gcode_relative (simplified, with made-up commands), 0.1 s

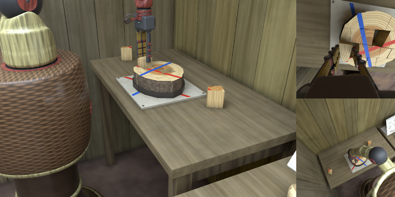R 447 265 118, 0 -3 -100, 38 -92 3, 37. Base. Camera 258 -904 497, 15 88 -44, 98 -17 -1

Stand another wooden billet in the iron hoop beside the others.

G91 G1 X-0.1 Y0.5 Z-6.6 A0.0 B0.0 C0.0 S32.1
